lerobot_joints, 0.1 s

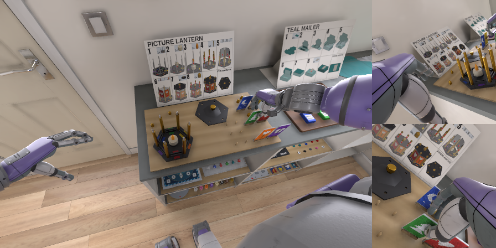R joints 108 96 -129 116 -155 34 -114, 368 -442 930, 7 -10 -99, 99 -12 8, 22, tips 15 28 125, 23 65 125, 6 65 125, -10 40 66. L joints 3 32 16 119 85 -72 -35, 366 207 993, 12 -45 -88, -67 62 -40, 96, tips 15 12 123, 21 -106 124, 4 -106 125, -13 -107 122. Torso joints 516. Base. Head -21 55. Camera 98 -25 1401, 54 -20 -82, -35 -94 0
{"right_j1.pos": 107.5, "right_j2.pos": 95.6, "right_j3.pos": -129.4, "right_j4.pos": 116.2, "right_j5.pos": -155.4, "right_j6.pos": 34.1, "right_j7.pos": -114.3, "right_grip.pos": 23, "right_thumb_x.pos": 14.8, "right_thumb_y.pos": 28.4, "right_thumb_z.pos": 124.6, "right_index_x.pos": 23.4, "right_index_y.pos": 65.1, "right_index_z.pos": 125.3, "right_middle_x.pos": 6.2, "right_middle_y.pos": 65.3, "right_middle_z.pos": 125.4, "right_ring_x.pos": -10.2, "right_ring_y.pos": 40.4, "right_ring_z.pos": 65.6, "left_j1.pos": 3.4, "left_j2.pos": 32.2, "left_j3.pos": 16.3, "left_j4.pos": 118.7, "left_j5.pos": 84.8, "left_j6.pos": -71.8, "left_j7.pos": -35.2, "left_grip.pos": 100, "left_thumb_x.pos": 15.0, "left_thumb_y.pos": 12.0, "left_thumb_z.pos": 123.1, "left_index_x.pos": 21.1, "left_index_y.pos": -105.7, "left_index_z.pos": 124.2, "left_middle_x.pos": 4.0, "left_middle_y.pos": -106.2, "left_middle_z.pos": 125.3, "left_ring_x.pos": -12.5, "left_ring_y.pos": -106.9, "left_ring_z.pos": 121.5, "t1.pos": 516.0, "forward.pos": 0.0, "left.pos": 0.0, "turn_left.pos": 0.0, "pan.pos": -20.6, "tilt.pos": 54.8}

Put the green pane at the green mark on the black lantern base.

{"right_j1.pos": 107.5, "right_j2.pos": 95.5, "right_j3.pos": -129.4, "right_j4.pos": 116.2, "right_j5.pos": -155.4, "right_j6.pos": 34.2, "right_j7.pos": -114.3, "right_grip.pos": 19, "right_thumb_x.pos": 14.8, "right_thumb_y.pos": 32.4, "right_thumb_z.pos": 124.7, "right_index_x.pos": 23.4, "right_index_y.pos": 63.1, "right_index_z.pos": 125.3, "right_middle_x.pos": 6.2, "right_middle_y.pos": 62.3, "right_middle_z.pos": 125.4, "right_ring_x.pos": -10.2, "right_ring_y.pos": 40.4, "right_ring_z.pos": 65.7, "left_j1.pos": 3.4, "left_j2.pos": 32.2, "left_j3.pos": 16.3, "left_j4.pos": 118.7, "left_j5.pos": 84.8, "left_j6.pos": -71.8, "left_j7.pos": -35.3, "left_grip.pos": 100, "left_thumb_x.pos": 15.0, "left_thumb_y.pos": 12.0, "left_thumb_z.pos": 123.1, "left_index_x.pos": 21.1, "left_index_y.pos": -105.7, "left_index_z.pos": 124.2, "left_middle_x.pos": 4.0, "left_middle_y.pos": -106.2, "left_middle_z.pos": 125.3, "left_ring_x.pos": -12.6, "left_ring_y.pos": -106.9, "left_ring_z.pos": 121.5, "t1.pos": 516.1, "forward.pos": 0.1, "left.pos": 0.0, "turn_left.pos": 0.0, "pan.pos": -20.6, "tilt.pos": 54.8}
